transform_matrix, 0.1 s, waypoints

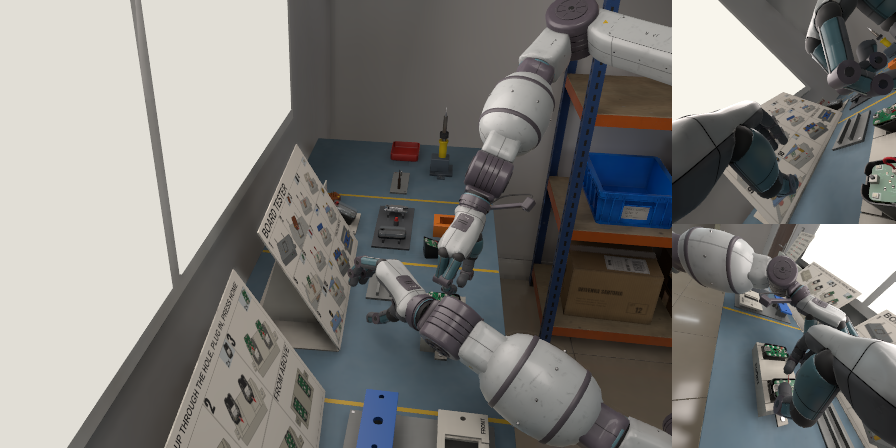R 657 -51 873, 4 11 -99, 51 85 12, 7, tips 24 39 133, 26 78 135, 8 54 93. L 829 30 888, 59 -40 -70, -41 61 -68, 57, tips 21 -19 153, 30 -97 155, 5 -97 154. Base. Camera 709 1095 1660, 15 -86 -49, -99 -17 0
right matrix: -0.861 0.507 0.044 0.657 0.509 0.853 0.114 -0.051 0.020 0.120 -0.993 0.873; gripper: 0.007; thumb: 0.024 0.039 0.133; index: 0.026 0.078 0.135; middle: 0.008 0.054 0.093
left matrix: -0.699 -0.405 0.590 0.829 -0.688 0.606 -0.399 0.030 -0.196 -0.684 -0.702 0.888; gripper: 0.057; thumb: 0.021 -0.019 0.153; index: 0.030 -0.097 0.155; middle: 0.005 -0.097 0.154
base: 0.000 0.000 0.000

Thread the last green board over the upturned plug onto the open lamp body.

right matrix: -0.963 0.261 0.070 0.658 0.262 0.965 0.012 -0.051 -0.064 0.030 -0.997 0.867; gripper: 0.006
left matrix: -0.699 -0.405 0.590 0.829 -0.688 0.606 -0.399 0.030 -0.196 -0.685 -0.702 0.889; middle: 0.005 -0.097 0.155
